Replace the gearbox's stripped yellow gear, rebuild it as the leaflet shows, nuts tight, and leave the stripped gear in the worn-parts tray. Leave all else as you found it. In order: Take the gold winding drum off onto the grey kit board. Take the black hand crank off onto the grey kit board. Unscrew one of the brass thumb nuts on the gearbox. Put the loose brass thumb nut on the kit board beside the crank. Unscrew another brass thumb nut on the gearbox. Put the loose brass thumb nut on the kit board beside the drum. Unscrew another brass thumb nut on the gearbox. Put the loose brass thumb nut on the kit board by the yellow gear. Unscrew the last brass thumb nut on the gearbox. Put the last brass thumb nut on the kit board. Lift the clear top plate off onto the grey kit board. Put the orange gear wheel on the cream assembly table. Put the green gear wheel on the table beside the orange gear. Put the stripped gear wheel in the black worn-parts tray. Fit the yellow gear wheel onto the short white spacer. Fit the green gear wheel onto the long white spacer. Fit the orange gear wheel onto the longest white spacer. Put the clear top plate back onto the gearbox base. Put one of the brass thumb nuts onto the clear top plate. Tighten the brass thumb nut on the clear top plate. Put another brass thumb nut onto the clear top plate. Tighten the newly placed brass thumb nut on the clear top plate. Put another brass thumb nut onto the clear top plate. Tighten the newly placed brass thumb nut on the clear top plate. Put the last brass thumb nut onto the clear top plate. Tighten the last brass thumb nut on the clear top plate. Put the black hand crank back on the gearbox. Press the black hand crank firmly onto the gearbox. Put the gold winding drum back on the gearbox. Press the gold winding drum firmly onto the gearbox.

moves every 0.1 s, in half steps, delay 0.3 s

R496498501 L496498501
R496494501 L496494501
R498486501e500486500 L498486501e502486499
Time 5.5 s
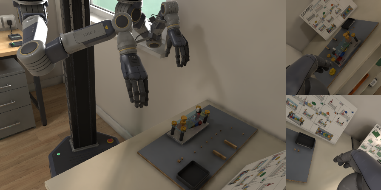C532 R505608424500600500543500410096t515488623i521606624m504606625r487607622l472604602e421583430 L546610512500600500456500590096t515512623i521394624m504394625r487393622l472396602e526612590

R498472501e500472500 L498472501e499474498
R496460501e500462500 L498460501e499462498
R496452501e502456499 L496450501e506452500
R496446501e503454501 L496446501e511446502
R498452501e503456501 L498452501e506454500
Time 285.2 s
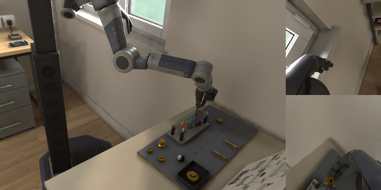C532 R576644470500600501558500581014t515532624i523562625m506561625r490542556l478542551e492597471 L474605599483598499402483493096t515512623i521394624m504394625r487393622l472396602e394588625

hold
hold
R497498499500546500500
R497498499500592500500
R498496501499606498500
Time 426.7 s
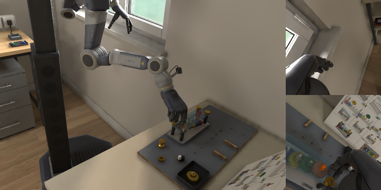C532 R545646439500600500568500426017t515531624i523563625m506563625r490540565l478539558e456605490 L474605599483598498402483493096t515512623i521394624m504394625r487393622l472396602e394588624

R500496494500584500500t501511497i500495499l500500498
R501496496499594498500m500495498r500500497l500500498e557494424
R499496498500602500500r500501497l500501498
R499496496500608500500t503512496m499494498l500501498
R500498500498596501500t502508498i499497499m500496499r500500499l500500499
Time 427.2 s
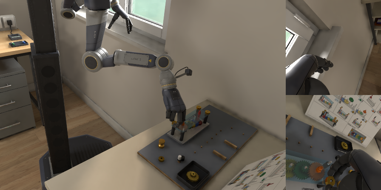C532 R545646439500600501523501403015t514533624i523562624m507562624r490540560l479540554e464605478 L474606599483598498402483493096t515512623i521394624m504394625r487393622l472396602e394588624

R497498499499554503500t500502500i500499500m500499500r500499501l500499501
R497500497501504502500t500499500i500501500m500501500
R497498499502448499500t500498500i500503500m500503500
R498496501502408499500r500500501
R497494499500396500500i500501500
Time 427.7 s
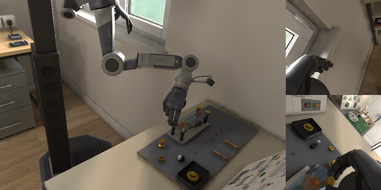C532 R545646439500600499453499412016t513531624i524562625m506562625r491540559l478540553e479601469 L475605599483598499402483493096t515512623i521394624m504394625r487393622l472396602e394588624

R496496495500398500500i500499500
R497500499499406498500
R499504503499412498500m500499500
R500504500497434499500
R499502498497470497500t500499500l500500501
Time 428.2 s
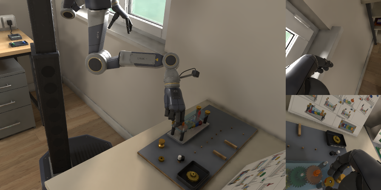C532 R545646438499600501536502407020t513529624i524564624m506565625r491540560l478540554e459605484 L474605599483598499402483492096t515512623i521394624m504394625r487393622l472396602e394588624

R497500499
Rm500501500
Rt501500500i500501500r500500502l501500501
Rt502505501i500498501m500496501r500501506l501499505
Rm500496501
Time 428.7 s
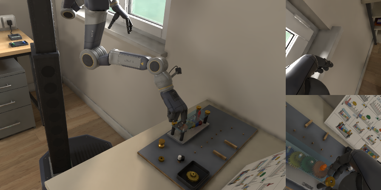C532 R545646439500600500568500427020t513529624i524563624m506564625r491540560l478540554e456605490 L474605599483598499402483493096t515512623i521394624m504394625r487393622l472396602e394588624

R497502499t501502500i500497501m500496500
R499502498500502500500t501505498i500500499m500499498
Rt501511496i499497498m500497497r499500498l500500498
Rt502515496i499496498m500495498r499500497
R499498498502520499500t502517495i499494498m499494498l501500497
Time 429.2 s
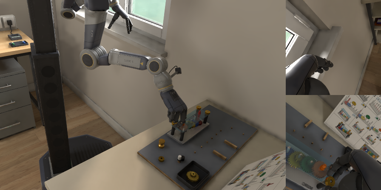C532 R545647439500600500567499426017t515530625i524562626m506562625r491541566l479539559e456605490 L474605599483598498402483493096t515512623i521394624m504394625r487393622l472396602e394588624

R499496496502554499500r500500497
R501496496500578500500t502516495i499493498m499493497r500500497l501501498
R501498497498588501500l500500498
R499498498498574501500r500500497l500500498e549494435
R499498496498538501500l500500498
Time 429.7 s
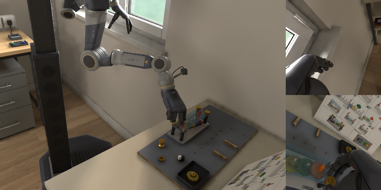C532 R545647439500600501538501408014t514533624i524562625m506562625r490540562l479540556e459605484 L474605599483598498402483493096t515512623i521394624m504394625r487393622l472396602e394588624

R497498497500512500500
Rt505516495r500501498l500501498
hold
R497498497500508500500
R497498497500522500500r500501499l500501499
